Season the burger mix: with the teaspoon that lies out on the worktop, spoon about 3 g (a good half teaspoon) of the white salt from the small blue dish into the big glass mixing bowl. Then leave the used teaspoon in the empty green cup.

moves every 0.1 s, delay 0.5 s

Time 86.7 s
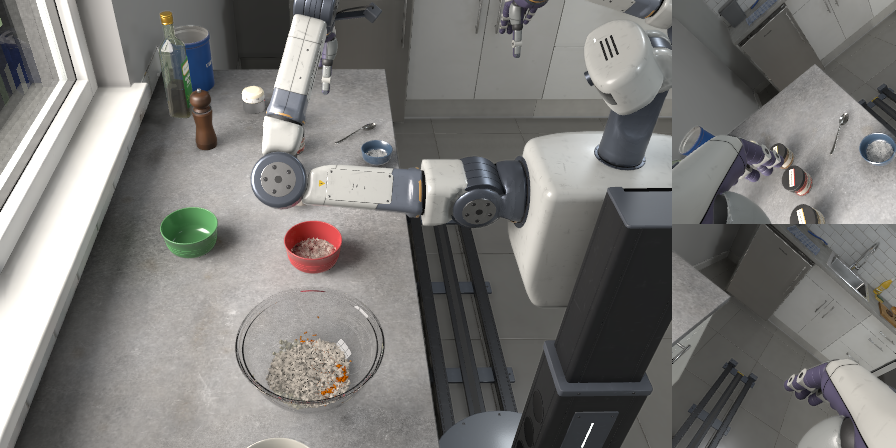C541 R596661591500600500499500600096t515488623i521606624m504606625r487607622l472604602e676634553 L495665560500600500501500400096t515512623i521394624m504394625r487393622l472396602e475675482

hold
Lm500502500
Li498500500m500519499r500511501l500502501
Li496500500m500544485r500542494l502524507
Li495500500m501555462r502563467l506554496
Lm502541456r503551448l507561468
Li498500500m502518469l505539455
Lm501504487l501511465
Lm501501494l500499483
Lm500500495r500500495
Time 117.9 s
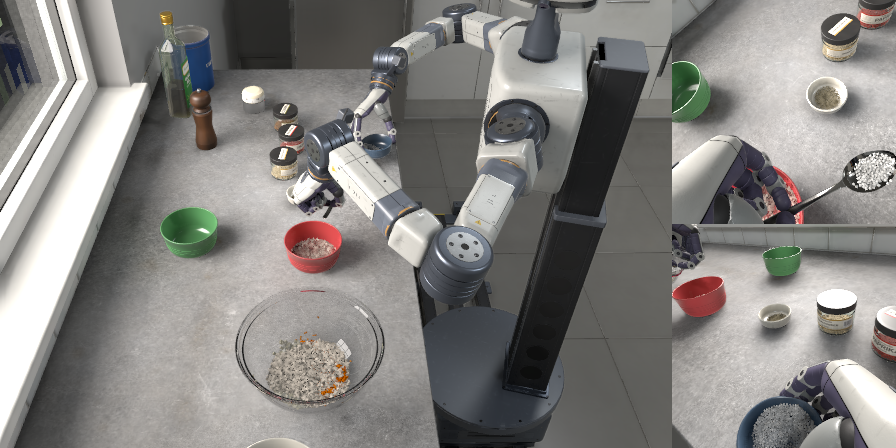C541 R526734599528574439407506465070t515506624i521591625m504591625r488586622l472587609e590700700 L497717513543590509584464460000t517464607i520449608m507456568r490459560l478459555e548681435

Rt500497500i500503500m500504500r500504500l500502500 L498499448500493500500
R500499500t500495500i500506500m500505500r500505500l500505499 L498499448500493500500
R500496501t500482498i500511500m500515500r500520500l500515494 L498498448500494501500
R500491502m500513500r500517500l500515494 L498498448499494501500
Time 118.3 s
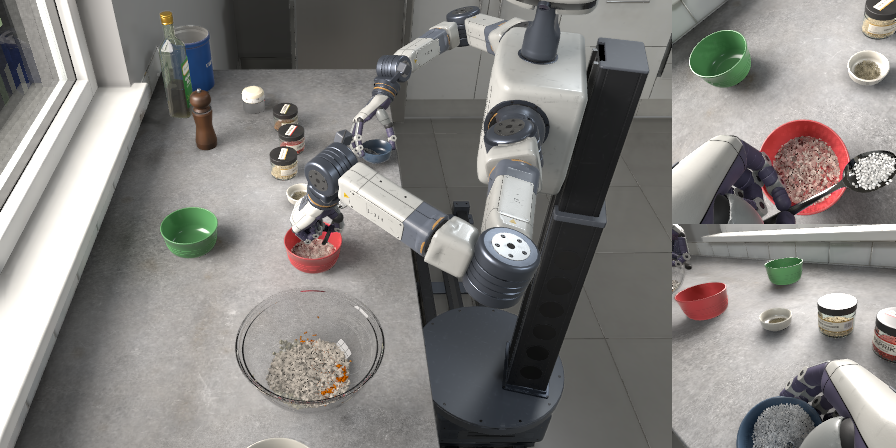C541 R526738599524573437407500464070t515506624i521591625m504590625r488586622l472587609e593702700 L496717492542590512587464467000t517464607i520449608m507456568r490459560l478459555e563677430

R499482503t500489499i500507499m500508500r500513499 L498498448499494500500
R500473505t500498500i500503499l500504498 L498498448499493500500
R501462507 L497499449500494500500e505501500
R504455509 L498499449500494500500e503502500
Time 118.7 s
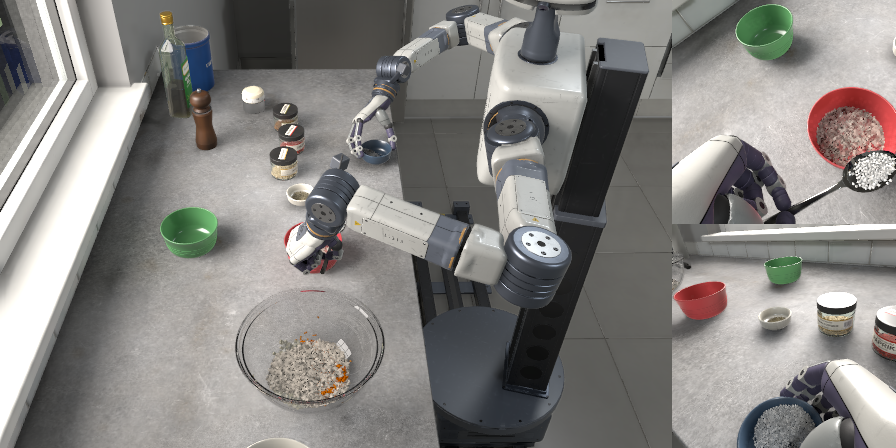C541 R526738599524573437407500464076t515502624i521594625m504594625r488589622l472589609e592701700 L495716472540590516590464475000t517464607i520449608m507456568r490459560l478459555e574674428

R505453508 L498499449499494500500e500502500
R505455507 L498498448499493501500e498501500
R504466505 L498498449499494501500
R502477503 L498498451500494500500
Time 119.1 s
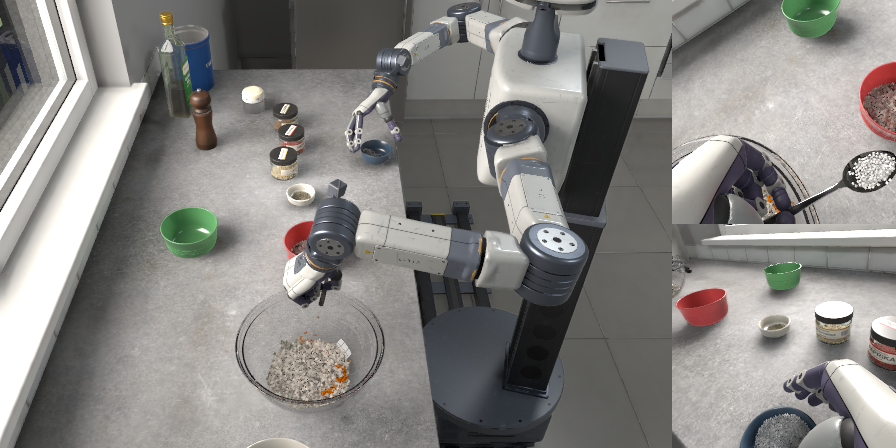C541 R526732600524573437406500465096t515487623i521605625m504606625r487607622l472603603e593698701 L494715452538590519592465483000t517464607i520449608m507456568r490459560l478459555e578672428

R501488501 L497498454499494500500
L498499459499495500500
L499499466499496500500
L499499473500497500500
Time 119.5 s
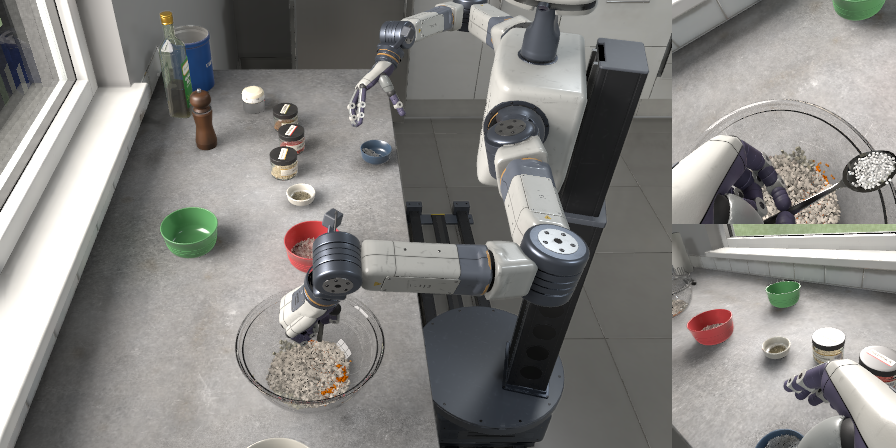C541 R528714603524574437406500465096t515488623i521605625m504606626r487607621l472604602e595691703 L493715432536591522593465491000t517464607i520449608m507456568r490459560l478459555e578673427

L499500480500497500500
L499500486
L500500493
hold
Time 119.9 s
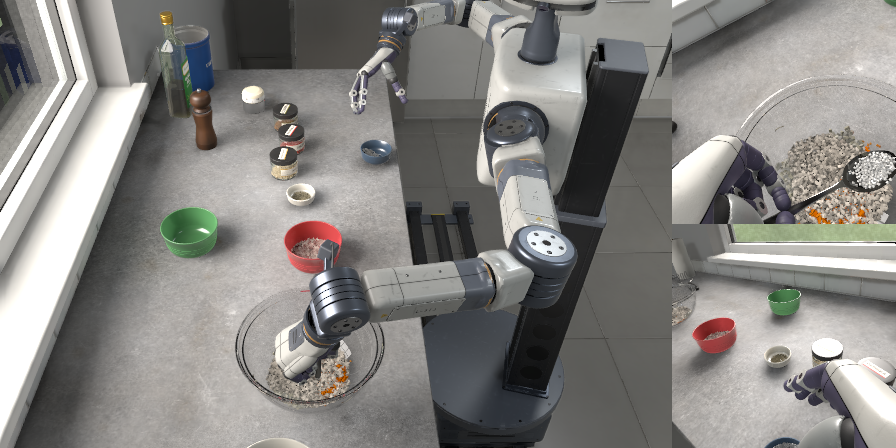C541 R528708604524574437406500465096t515488623i521605625m504606626r487607621l472604602e595689703 L492714414534591525594465498000t517464607i520449608m507456568r490459560l478459555e574674428

hold
hold
hold
L499499500497500501500
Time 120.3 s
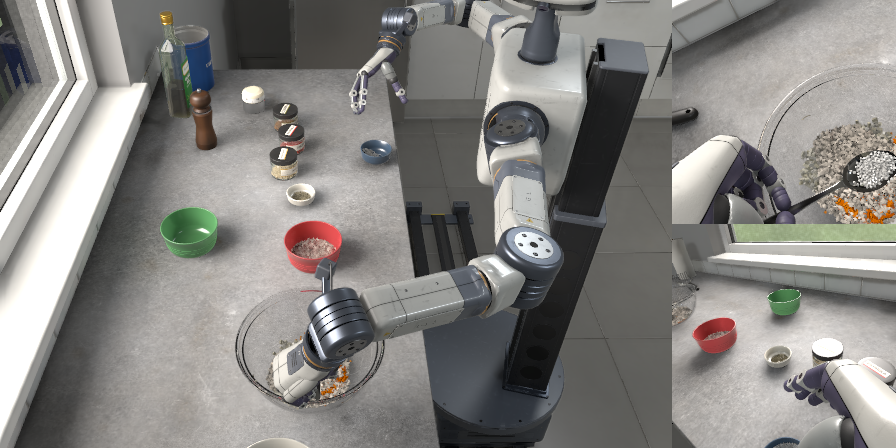C541 R528708604524573437407500464096t515488623i521605625m504606626r487607621l472604602e595689703 L492714405533591526594465502000t517464607i520449608m507456568r490459560l478459555e569675428

L499498500494500501500
L500497500489500502500
L500496500485500502500
L500495500482500502500
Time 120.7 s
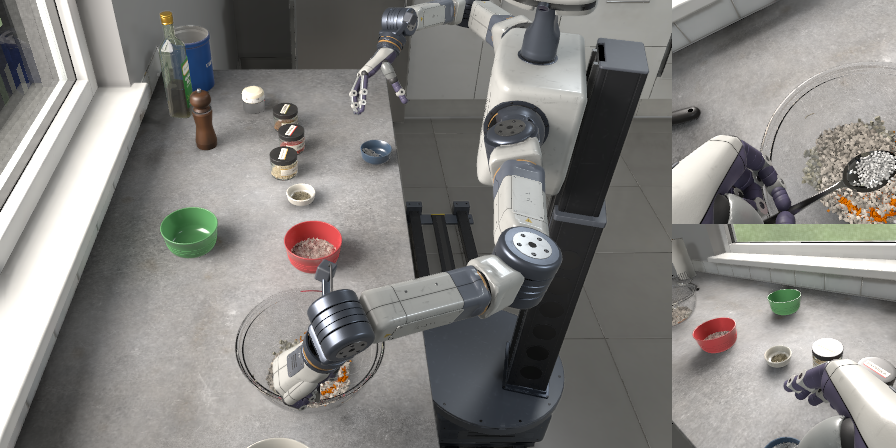C541 R528708604524573437407500464096t515488623i521605625m504606626r487607621l472604602e595689703 L492714405533591526594465502000t517464607i520449608m507456568r490459560l478459555e569675429

L500494502480501502500
L500494504480501502500
L500495505480501503500e516496499
L500496506480500503500
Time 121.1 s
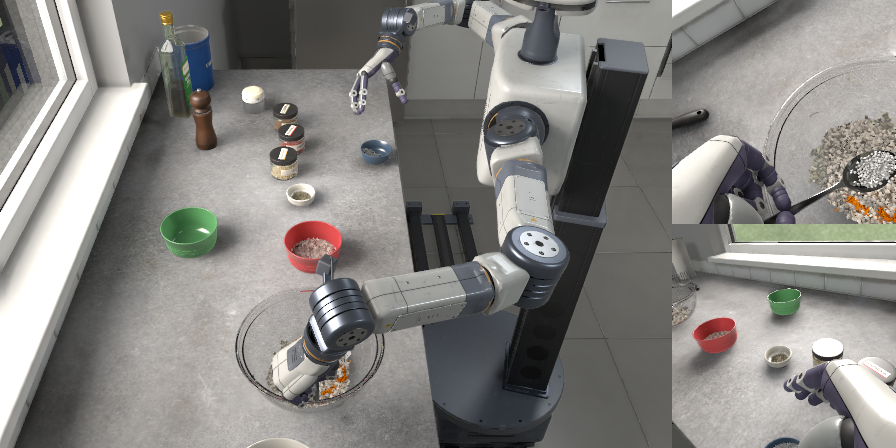C541 R528708604524573437407500464096t515488623i521605625m504606626r487607621l472604602e595689703 L492714404531594516594468505000t517464607i520449608m507456568r490459560l478459555e572674428

L500496507480500503500
L500496508480501502500
L499495510480502502500
L499494511480503502500
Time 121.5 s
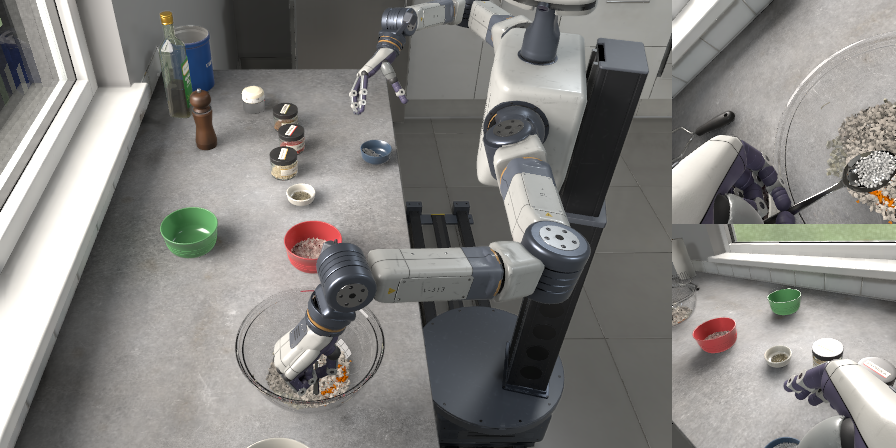C541 R528708604524573437407500464096t515488623i521605625m504606626r487607621l472604602e595689703 L492712404529595491595472513000t517464607i520449608m507456568r490459560l478459555e579671428

L499494511480503503500
L500494512480504503500
L500495513480504503500
L500496514480504502500
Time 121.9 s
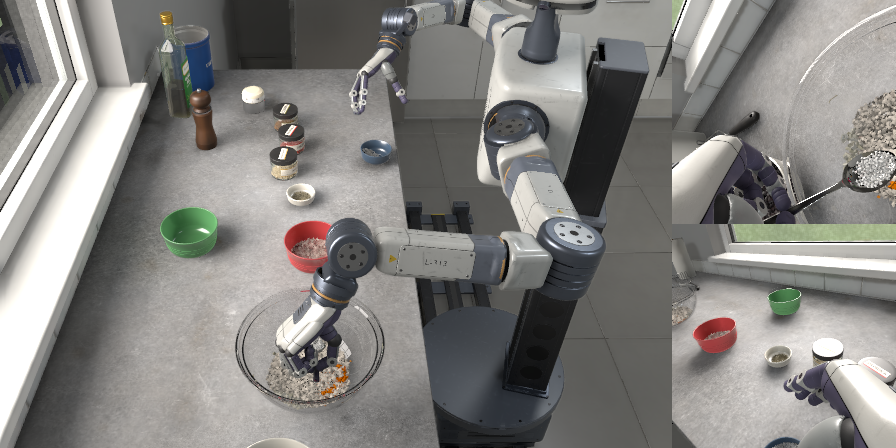C541 R528708604524573437407500464096t515488623i521605625m504606626r487607621l472604602e595689703 L491710406525590465596480518000t517464607i520449608m507456568r490459560l478459555e584670428

L500497515480503502500
L500498516480503502500
L500499517480504502500
L500500516481504502500
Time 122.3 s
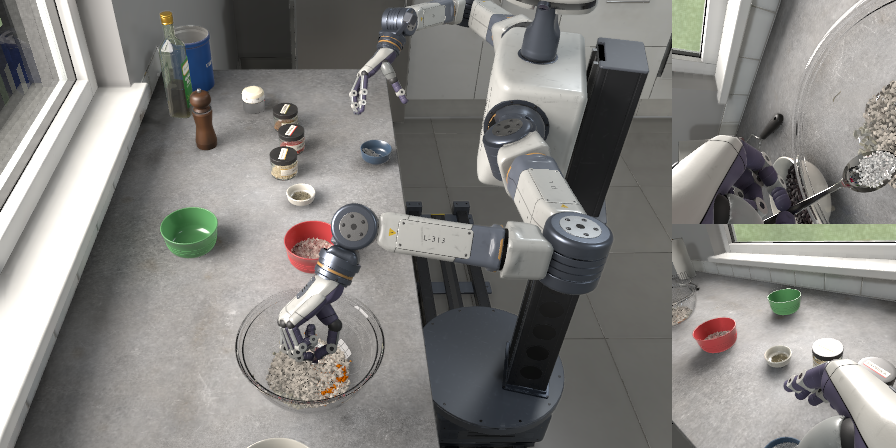C541 R528708604524573437407500464096t515488623i521605625m504606626r487607621l472604602e595689703 L491707409519578441598489518000t517464607i520449608m507456568r490459560l478459555e586667428

L501501515483503502500
L501501511486502502500
L501501508491502502500
L500500504495501501500
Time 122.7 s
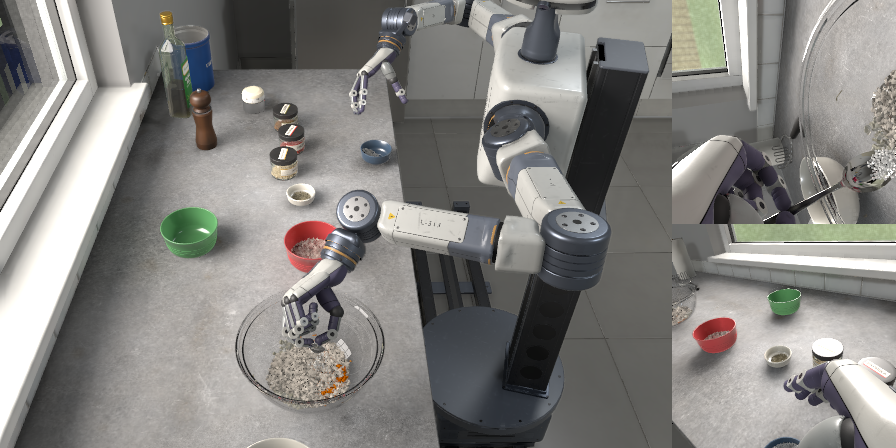C541 R528708604524573437407500464096t515488623i521605625m504606626r487607621l472604602e595689703 L491705414514560421599497515000t517464607i520449608m507456568r490459560l478459555e586665428

hold
hold
hold
hold
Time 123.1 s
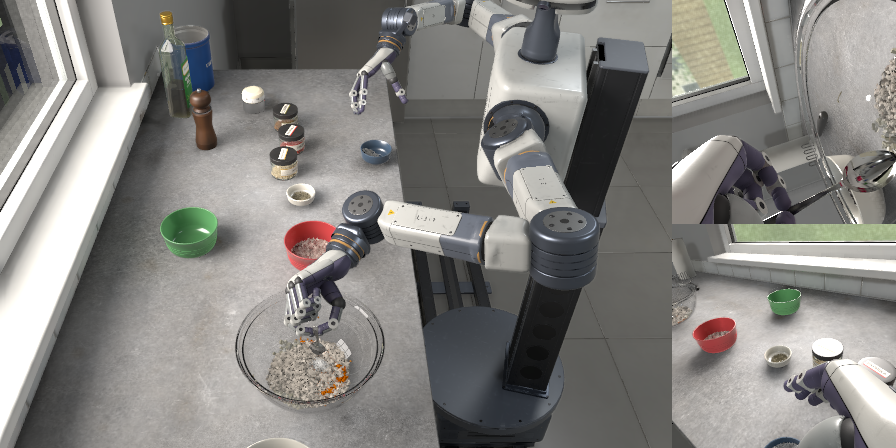C541 R528708604524573437407500464096t515488623i521605625m504606626r487607621l472604602e595689703 L491704419509542410599503511000t517464607i520449608m507456568r490459560l478459555e583665428

L499497499503501500500
L498494498506501501500
L497488496511502501500
L495485495515503502500e515502500
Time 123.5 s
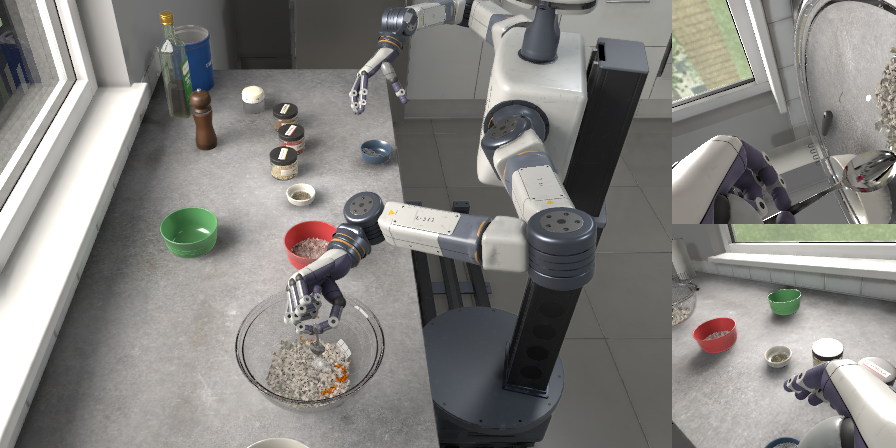C541 R528708604524573437407500464096t515488623i521605625m504606626r487607621l472604602e595689703 L491704420508539408599504510000t517464607i520449608m507456568r490459560l478459555e582665428

L494481494519504502500
L492481495520504503500
L491481497521504503500
L488484501520504503500
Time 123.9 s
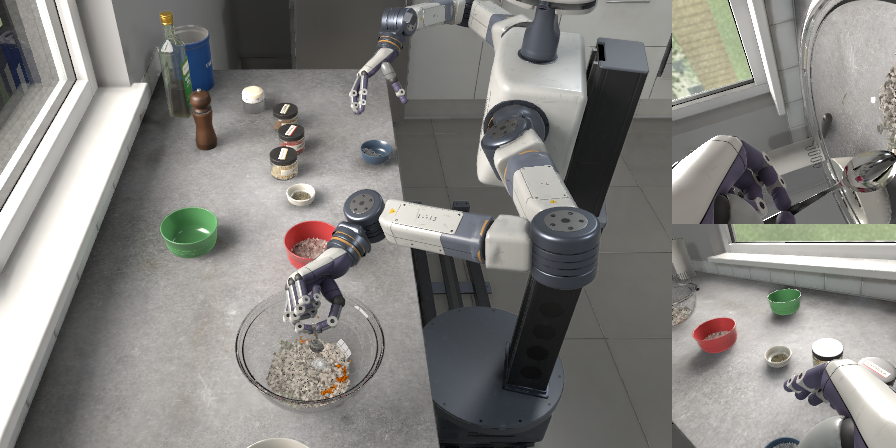C541 R528708604524573437407500464096t515488623i521605625m504606626r487607621l472604602e595689703 L490703419507544411599504510000t517464607i520449608m507456568r490459560l478459555e583665428

L482488510516504502500
L476493521512503502500
L469498533507501501500
L464501542504500500500
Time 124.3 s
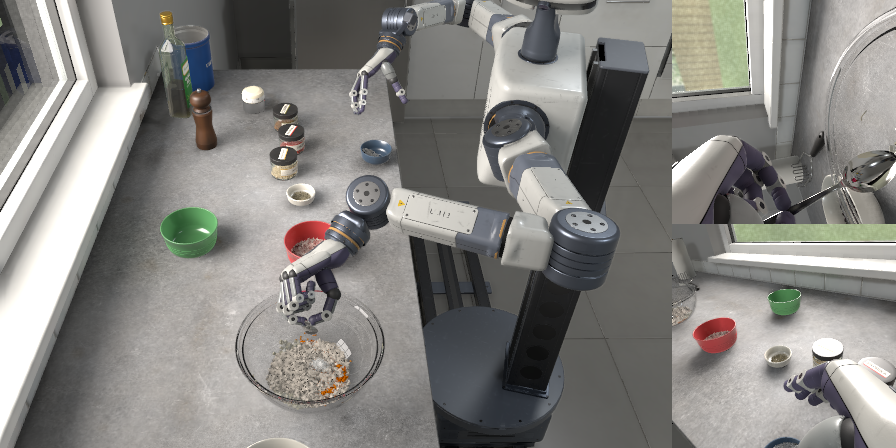C541 R528708604524573437407500464096t515488623i521605625m504606626r487607621l472604602e595689703 L488697418502565424600505506000t517464607i520449608m507456568r490459560l478459555e588665428

L460504547502500500500
L460504547502499500500
L461504547
L461503547501500500500
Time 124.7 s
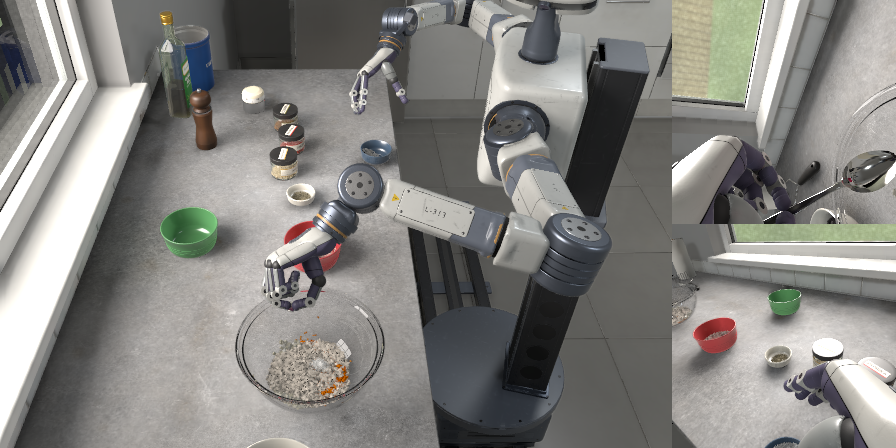C541 R529708604524573437407500464096t515488623i521605625m504606626r487607621l472604602e595689703 L480693424496579439600507503000t517464607i520449608m507456568r490459560l478459555e585668428

L461503548501500500500
L460504548502500500500e442518532
L460504547e448514534
L460503547501500500500e450508538
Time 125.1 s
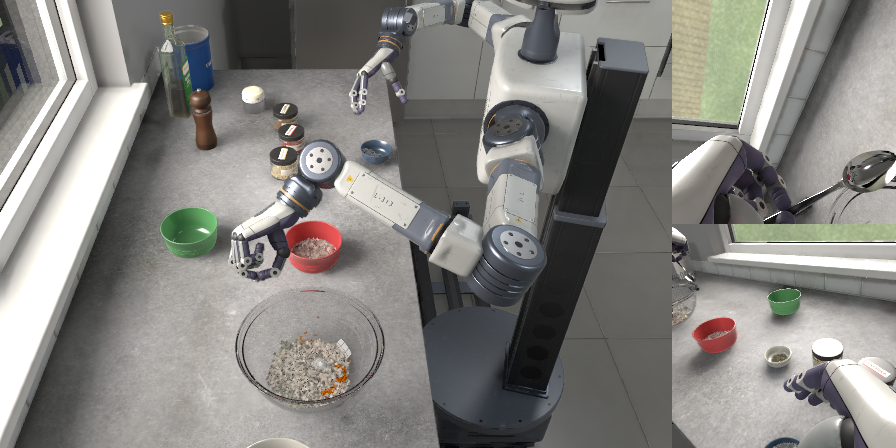C541 R528708604524573437407500464096t515488623i521605625m504606626r487607621l472604602e595689703 L465695442497581442600506503000t517464607i520448608m507456568r490459560l478459555e563675430

L461504548501500500500
L462504548502500500500
L464508547502500500500
L466512546502500500500
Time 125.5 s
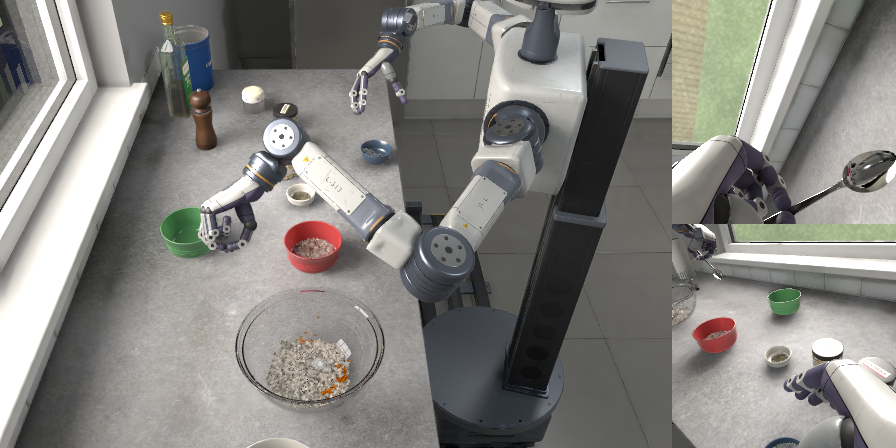C541 R528708604524574437407500464096t515488623i521605625m504606626r487607621l472604602e595689703 L450696460497583444600506504000t517464607i520448608m507456568r490459560l478459555e540685440

L471520544502500500500
L475526542502500501500
L481532536502500501500
L486536531
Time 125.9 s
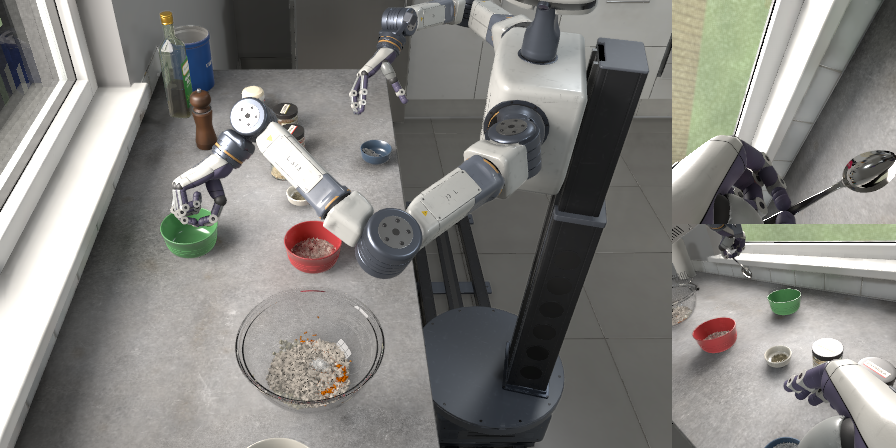C541 R528708604524573437407500464096t515488623i521605625m504606626r487607621l472604602e595689703 L435698479498584445600505504000t517464607i520448608m507456568r490459560l478459555e521688455

L491537522
L495538516
L498534508e501512503
L500530505499501500500
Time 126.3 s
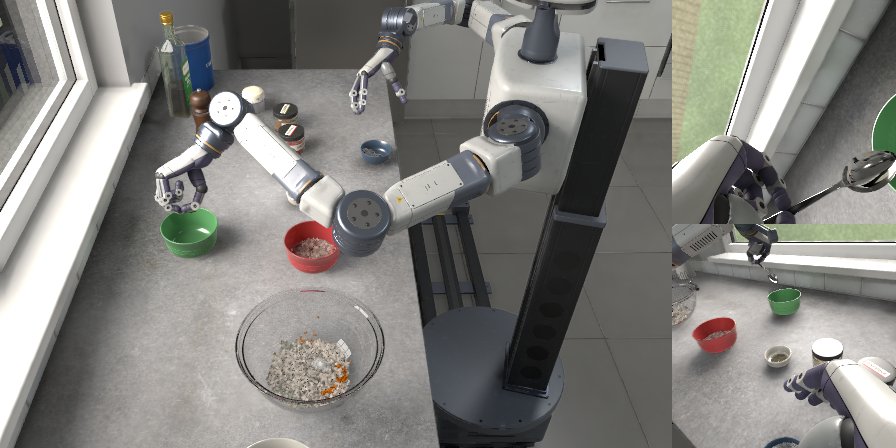C541 R528708604524573437407500464096t515488623i521605625m504606626r487607621l472604602e595689703 L424706496498585447600505505000t517464607i520448608m507456568r490459560l478459555e511691471

L500523502
L500517501500500500500
L500511500
L500507500
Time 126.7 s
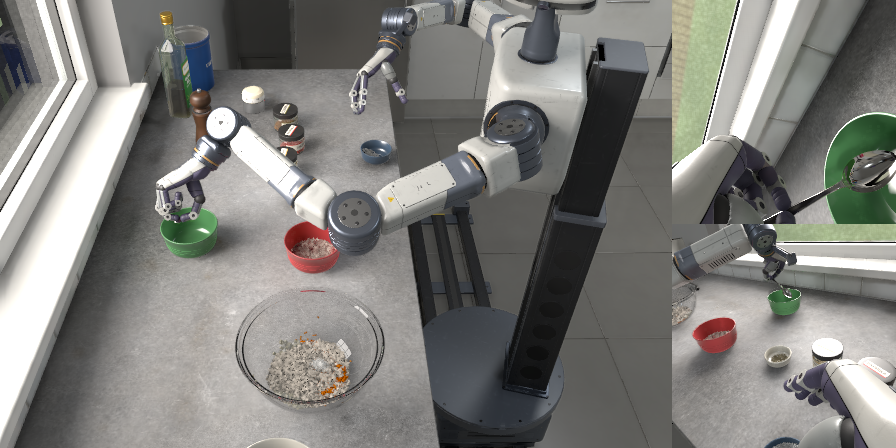C541 R528708604524573437407500464096t515488623i521605625m504606626r487607621l472604602e595689703 L420720504498585448600505505000t517464607i520448608m507456568r490459560l478459555e508697478

L500503500
hold
hold
Lt501496498
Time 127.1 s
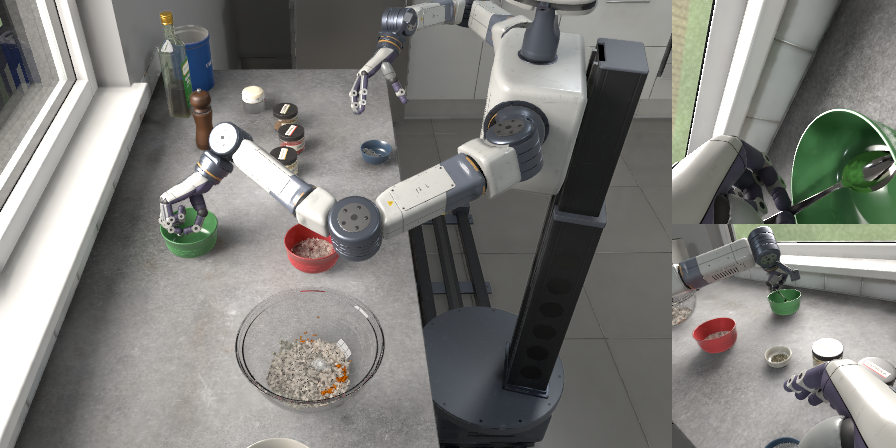C541 R528708604524573437407500464096t515488623i521605625m504606626r487607621l472604602e595689703 L420729505498585447600505504000t517464607i520448608m507456568r490459560l478459555e509700479

Lt501499499i500501499
Lt500501500i500499500
Lt500503500i500497500
Lt500506501i500494500
Lt500508501i499489500m500500503r500500502l500500502
Lt500502500i498492500m500500505r500502503l500502503
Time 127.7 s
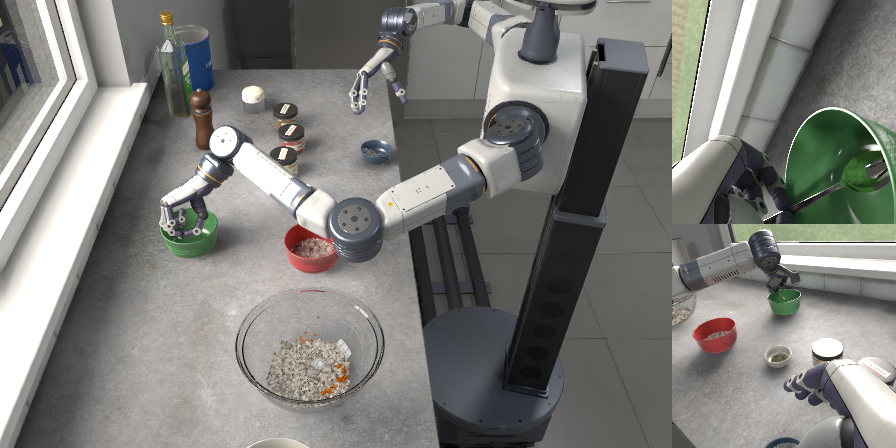C541 R528708604524573437407500464096t515488623i521605625m504606626r487607621l472604602e595689703 L420730505498585448600505504000t518464607i520449608m507456568r490459560l478459555e509701479

Lt500499499r500502503
L500499500t500497499m500500503r500501503l501501503
L500494500
L500488500t499506500i499494500m500500501
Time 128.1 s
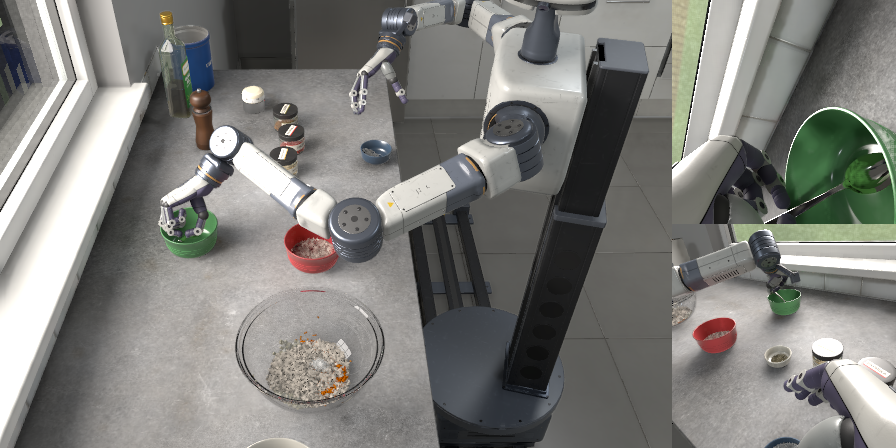C541 R528708604524573437407500464096t515488623i521605625m504606626r487607621l472604602e595689703 L420730505498585448600505504001t518467607i520446608m507456568r490459560l478459555e509701479

L501476500t498515501i498485500r500499501
L503466500t497514501
L509458500t499509500
L514454500
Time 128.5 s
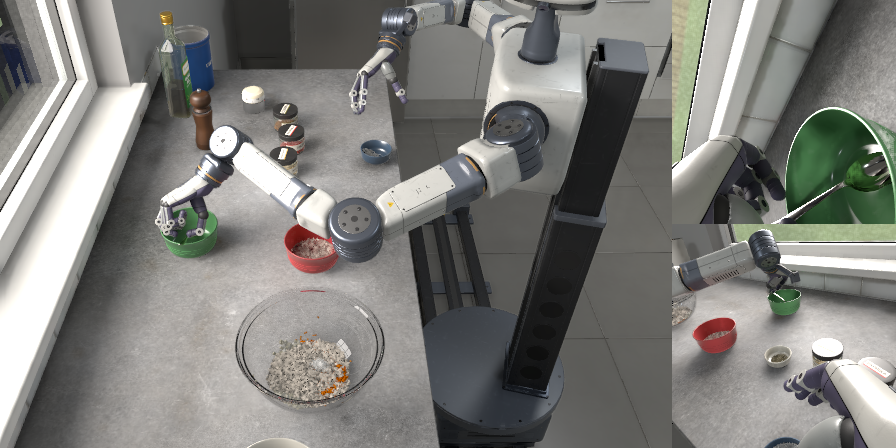C541 R528708604524573437407500464096t515488623i521605625m504606626r487607621l472604602e595689703 L420730505498585448600505504007t518469607i518438608m507457573r490461564l478461558e509701479

L519452500e500479492
L520454500
L517464500
L512477500
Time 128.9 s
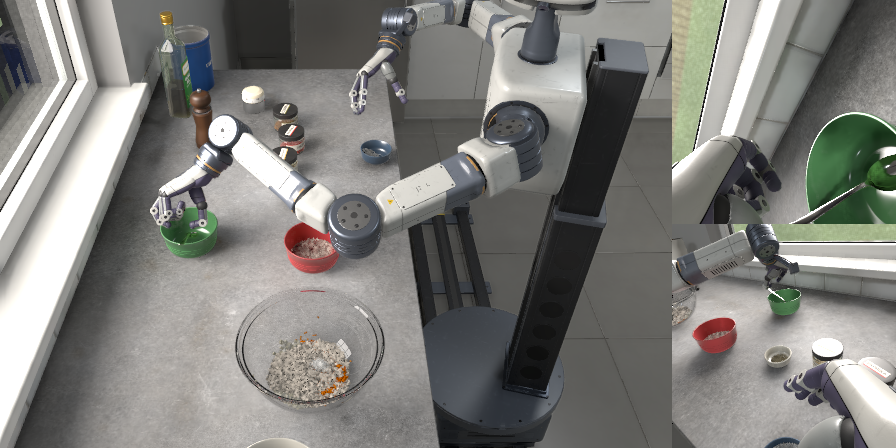C541 R528708604524573437407500464096t515488623i521605625m504606626r487607621l472604602e595689703 L421722505498585448600505504025t516481607i516425608m507457574r490460565l479461559e508698479

L506489501
hold
hold
L500500500
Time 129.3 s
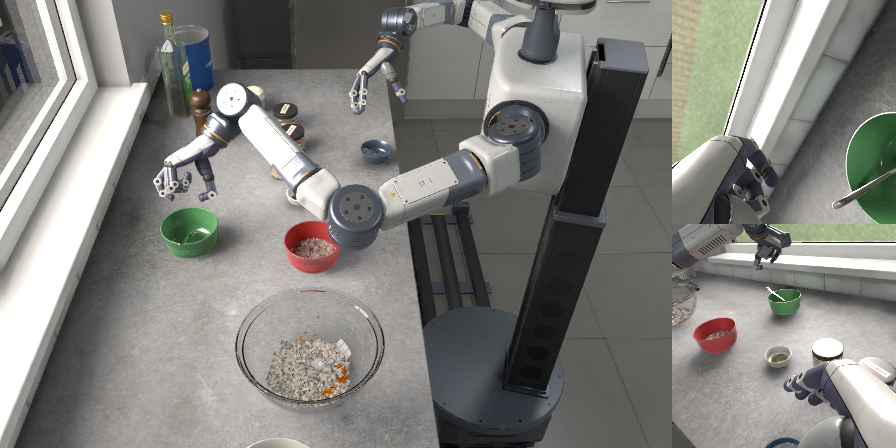C541 R528708604524573437407500464096t515488623i521605625m504606626r487607621l472604602e595689703 L427704505498585448600506504029t516484607i516423608m507457574r490460565l479461559e508691476

hold
hold
hold
hold
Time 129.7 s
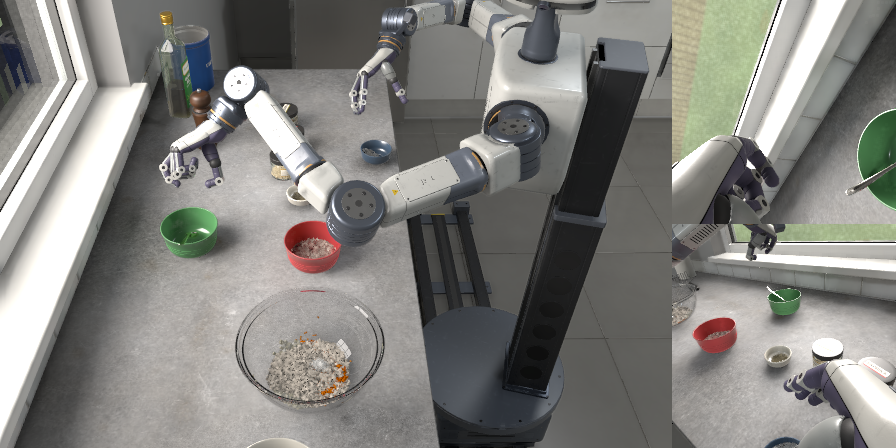C541 R528708604524573437407500464096t515488623i521605625m504606626r487607621l472604602e595689703 L430698505498585448600505504029t516484607i516423608m507457574r490460565l479461559e508688475

hold
hold
hold
hold
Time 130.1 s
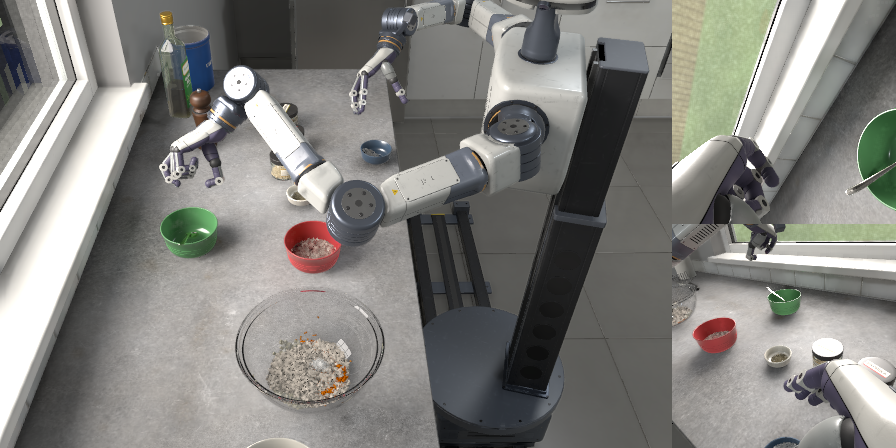C541 R528708604524573437407500464096t515488623i521605625m504606626r487607621l472604602e595689703 L430698505498585448600505504029t516484607i516423608m507457574r490460565l479461559e508688475

hold
hold
hold
hold
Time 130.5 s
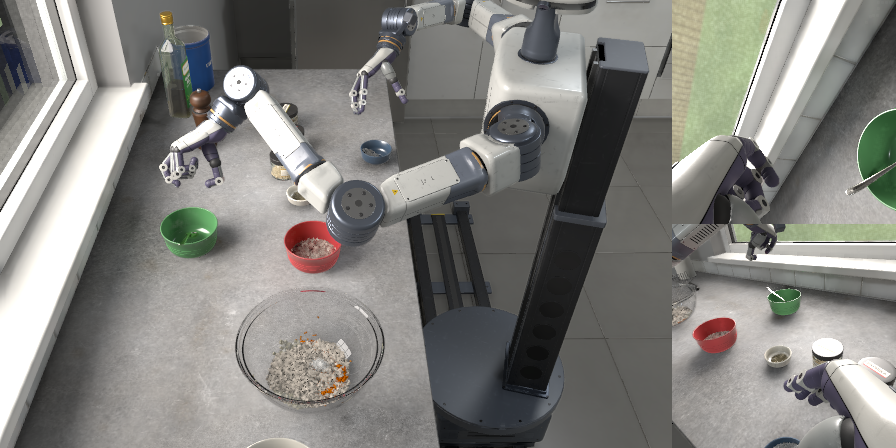C541 R528708604524573437407500464096t515488623i521605625m504606626r487607621l472604602e595689703 L430698505498585448600505504029t516484607i516423608m507457574r490460565l479461559e508688475

done
